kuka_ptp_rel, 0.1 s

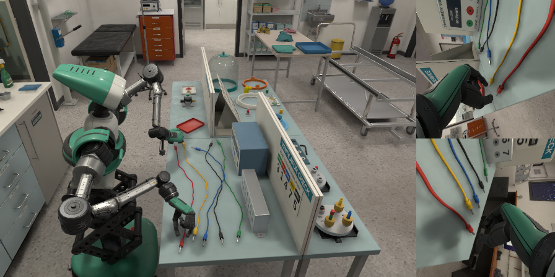R joints 121 105 -122 137 25 -92 39, 366 -498 56, -22 -64 -74, 95 -32 0, 13, tips 15 27 125, 15 66 125, 6 44 75, -10 40 66, -21 39 59. L joints 133 17 -128 130 72 -97 94, 398 149 52, -2 69 -73, -100 -3 0, 13, tips 15 -27 125, 15 -66 125, 6 -43 74, -10 -40 66, -21 -39 60. Torso joints 210. Base. Camera 317 -1242 953, 16 83 -53, 98 -19 1

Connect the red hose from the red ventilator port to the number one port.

R: PTP_REL {A1 -0.04, A2 -0.10, A3 -0.06, A4 -0.03, A5 -0.02, A6 0.00, A7 0.12}
R: GRIP(13.1)
